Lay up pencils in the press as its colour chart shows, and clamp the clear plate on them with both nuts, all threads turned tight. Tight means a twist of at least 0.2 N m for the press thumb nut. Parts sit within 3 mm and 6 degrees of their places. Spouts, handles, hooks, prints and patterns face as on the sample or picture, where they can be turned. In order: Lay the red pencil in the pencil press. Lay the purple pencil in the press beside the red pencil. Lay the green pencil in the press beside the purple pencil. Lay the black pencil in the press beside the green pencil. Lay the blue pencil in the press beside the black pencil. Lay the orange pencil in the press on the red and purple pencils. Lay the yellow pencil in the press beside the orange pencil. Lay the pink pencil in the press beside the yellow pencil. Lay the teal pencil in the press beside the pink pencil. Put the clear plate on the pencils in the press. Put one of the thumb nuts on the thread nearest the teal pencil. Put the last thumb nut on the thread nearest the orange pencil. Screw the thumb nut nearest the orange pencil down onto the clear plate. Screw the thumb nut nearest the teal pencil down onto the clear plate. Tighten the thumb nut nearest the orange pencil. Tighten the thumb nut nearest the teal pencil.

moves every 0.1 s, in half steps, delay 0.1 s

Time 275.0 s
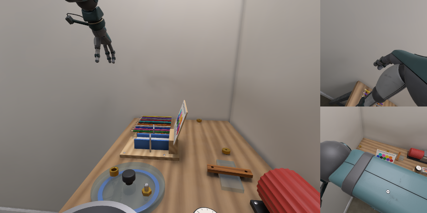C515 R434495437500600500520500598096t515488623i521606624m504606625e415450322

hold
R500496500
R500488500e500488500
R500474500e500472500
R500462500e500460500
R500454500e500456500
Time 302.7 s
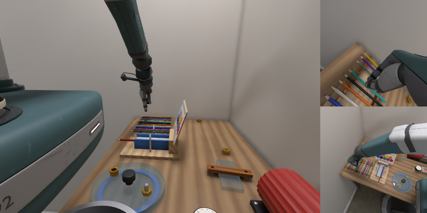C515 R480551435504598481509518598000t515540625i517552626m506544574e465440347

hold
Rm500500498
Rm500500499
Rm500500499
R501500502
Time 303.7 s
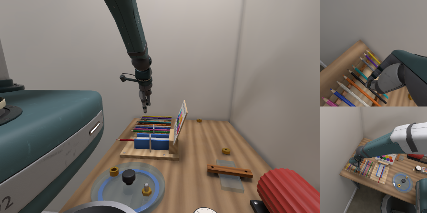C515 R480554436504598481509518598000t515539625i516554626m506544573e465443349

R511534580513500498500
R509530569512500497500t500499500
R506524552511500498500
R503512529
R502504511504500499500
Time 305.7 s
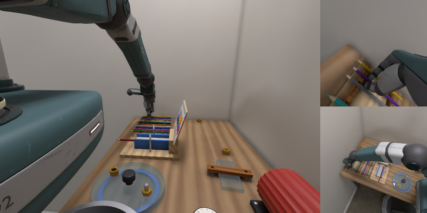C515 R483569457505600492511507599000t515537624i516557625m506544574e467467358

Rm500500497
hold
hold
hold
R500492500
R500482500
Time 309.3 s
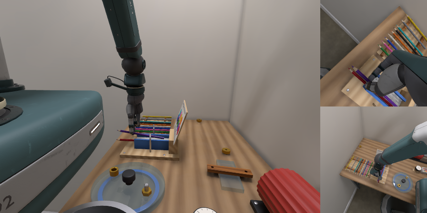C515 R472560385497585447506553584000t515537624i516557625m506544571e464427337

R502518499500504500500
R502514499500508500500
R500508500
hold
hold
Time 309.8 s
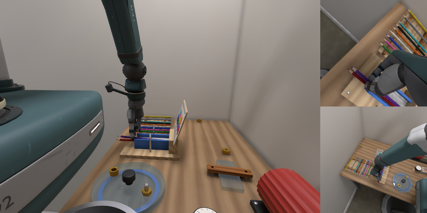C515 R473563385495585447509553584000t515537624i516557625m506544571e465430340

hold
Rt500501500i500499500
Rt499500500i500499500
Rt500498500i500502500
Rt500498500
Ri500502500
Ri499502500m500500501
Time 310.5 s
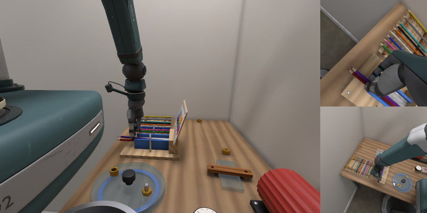C515 R472563385495585447509553584001t515535624i516558625m506544570e465430340

R501494502t500499500m500500502
R501484504i500502500m500500502
R501472509506500498500m500500502
R501462512515498497500i500501500m500500502
R502458513521496495500t501499500
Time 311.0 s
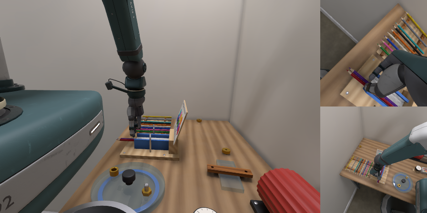C515 R473560386496586449509552585003t515534624i516560625m506544573e465428338

R503460515521496495500
R502470511517498496500
hold
R500496500
hold
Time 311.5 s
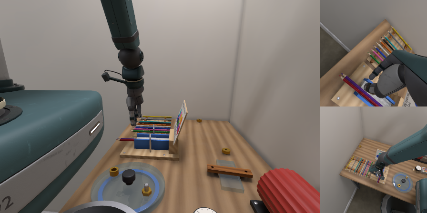C515 R473552390500592462509538592004t515533624i516560625m506544574e463421332

hold
R502504518508500497500t500502500i500498500
R505506535517498496500t501511497i502489497m500500498
R508510550523498494500t500503499i500496499m499500500
R511512558527500494500t501511496i502489496m500500498
R513524559527500494500t500498501i500501501m500500501
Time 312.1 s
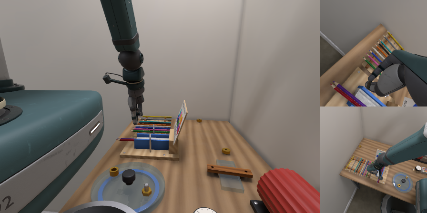C515 R474553397503596471509528595000t516539623i517553624m506544573e463423333

R516534555527500494500t500506498i501494498m500500498
R517540542520498494500t500500501i499500500m500500497
R514536527515498494500t499498501i499502501m500500501
R509522513t500498501i500502501m500499500
Rt499497501i499504501m500500502
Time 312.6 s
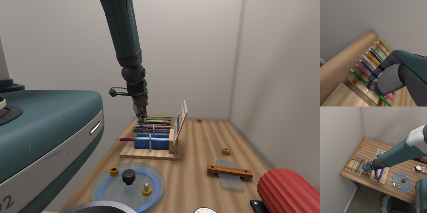C515 R478562410508599491509509599000t516539623i517553624m506544571e465431341

Rm500500502
Rt500498501
R500502500
R500512500
R499522498
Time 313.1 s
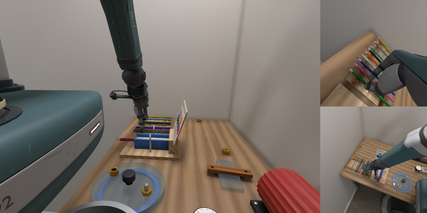C515 R479563411509599492509507599000t515536624i516557625m506544574e465432342

R499522498
R500516500
R500512500
R500512500
hold
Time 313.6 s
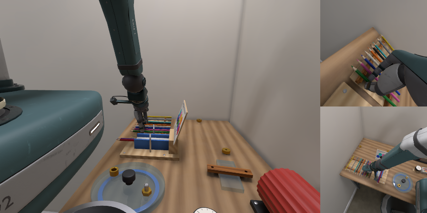C515 R479568410508599492509507599000t515536624i516557625m506544574e466436344

hold
hold
Ri500500501
Rt500504499i500498500m500500499
Rm500500498
Rt500504499m500500497
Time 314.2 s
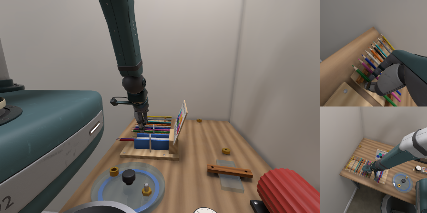C515 R479569410508599492509507599000t515536624i516557626m506544574e466436345

Ri500497499
Rm500500498
hold
hold
R500490500
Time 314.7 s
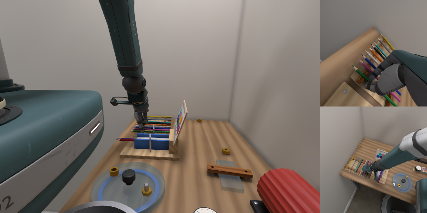C515 R479569410508599492509507599000t515537624i516557626m506544571e466436345

R499478498
R499468498497500502500
R499460498492500503500
R498444497483500504500
R495434493477502506500
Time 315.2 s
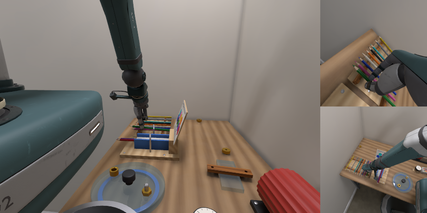C515 R479563410508599489509510599000t515537624i516557625m506544571e465432342

R494436487476502507500
R491448477473502506500
R488464457468500507500
R484480441467502508500
R483496432468502507500
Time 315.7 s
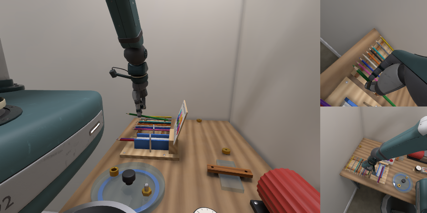C515 R476548404502594467509533594000t515537624i516557625m506544571e463424335

R485506435473502506500
R488520443479502505500
R490528454488500503500
R495522472494500502500
hold
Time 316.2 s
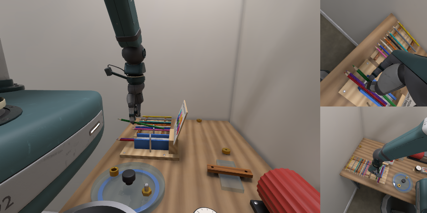C515 R472550388497585448508552585000t515537624i516557625m506544571e463423334

hold
hold
R500516500500498500500
R502534499500494500500
R503540501500494500500
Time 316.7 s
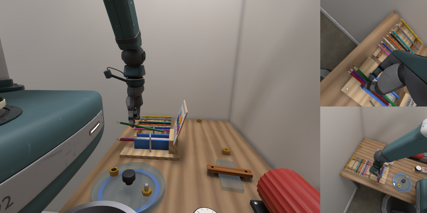C515 R472553386497585447508553584000t515537624i516557625m506544571e463424335

R503536501500494500500
R500528500
R500522500500500500500
R500520500500506500500
R502516499501508502500
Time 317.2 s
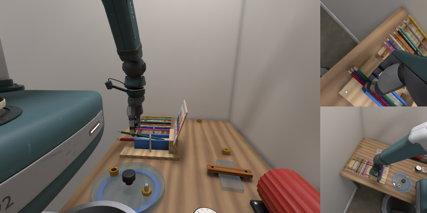C515 R473561386499585447505553584000t515537624i516557625m506544571e464430339

R502508499502506499500
hold
hold
R500500500500500500500
Rt501503499i500499499
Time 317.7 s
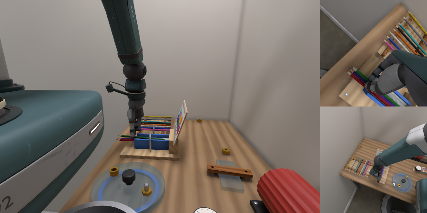C515 R473564386496585447508553585000t515537624i516557625m506544571e465431340

Rt500501500i500499500
Rt500499500i500501500
Rt500496500i500503500
hold
hold
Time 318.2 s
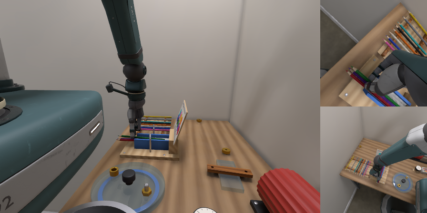C515 R473564386496585447508553585001t515535624i516558625m506544571e465431340

R500498500m500500502
R499490503
R500478507m500500502
R502466511509500499500m500500502
R503458515519500496500
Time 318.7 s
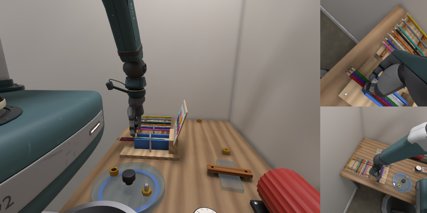C515 R473561387497585448508552585003t515534624i516560625m506544573e465430340

R503458515523498494500
R503462515521498495500
R502478511
R501492504504500499500
hold
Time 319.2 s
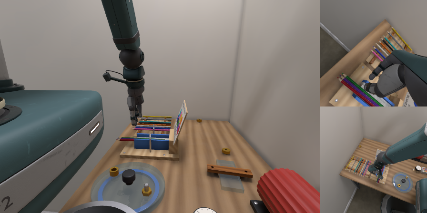C515 R474552391500592461509538592003t515534624i516560625m506544574e463422333

hold
R504502527506500498500t500501500i500499500
R508506558515500497500t501506499i501494499m500500499
R512508584521500495500t500503500i500498500m500500501
R512510596524500496500t501507498i501493498m500500499
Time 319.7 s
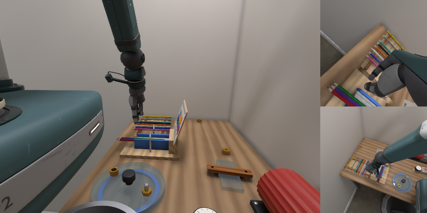C515 R475553400501595468509532594000t516536624i516557625m506544574e463424335

R514514602525500495500t499498500i499501500m500500501
R516520601525498495500t499498501i499502501
R519528599521498495500
R519534591517500496500
R516530574512500497500
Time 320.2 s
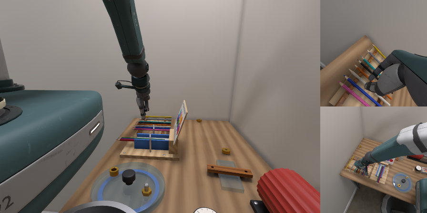C515 R479559427506599487510512599000t515536625i516558626m506544575e465436345

R512522553509500499500
R506512527506500498500
hold
hold
R500500500
